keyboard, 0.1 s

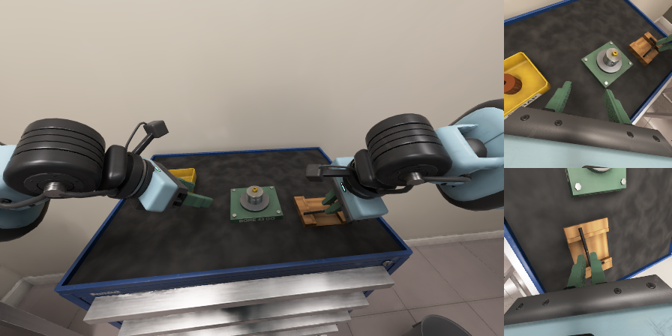R 181 299 268, -6 92 38, -12 -39 91, 11. L -120 258 266, 47 74 49, 72 0 -69, 60. Base. Head -6 35. Camera 350, 0 58 82, 100 0 0

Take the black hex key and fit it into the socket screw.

R> a1 f6 w2 q1
